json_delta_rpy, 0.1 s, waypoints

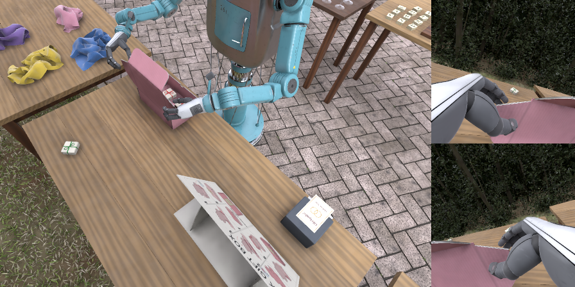R 596 -169 974, 17 88 -44, 98 -19 0, 36, tips 15 21 124, 21 72 125, 4 71 125. L 603 144 971, 13 -89 -44, -99 -15 0, 35, tips 15 -21 124, 21 -72 125, 4 -72 125. Base. Camera 948 681 1669, -42 -36 -83, -71 71 4

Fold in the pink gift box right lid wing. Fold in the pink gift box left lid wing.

{"right": {"position": {"x": -0.4, "y": -0.7, "z": 0.6}, "grip": 0.29, "thumb": {"thumb_x": 0.0, "thumb_y": 3.9, "thumb_z": 0.0}, "index": {"index_x": 0.0, "index_y": -5.0, "index_z": 0.0}, "middle": {"middle_x": 0.0, "middle_y": -4.9, "middle_z": 0.0}}, "left": {"position": {"x": 0.4, "y": -0.8, "z": 1.0}, "grip": 0.29, "thumb": {"thumb_x": 0.0, "thumb_y": -3.4, "thumb_z": 0.0}, "index": {"index_x": 0.0, "index_y": 4.9, "index_z": 0.0}, "middle": {"middle_x": 0.0, "middle_y": 4.9, "middle_z": 0.0}}, "base": {"forward": 0.6, "left": 0.2, "turn_left": 0.0}}
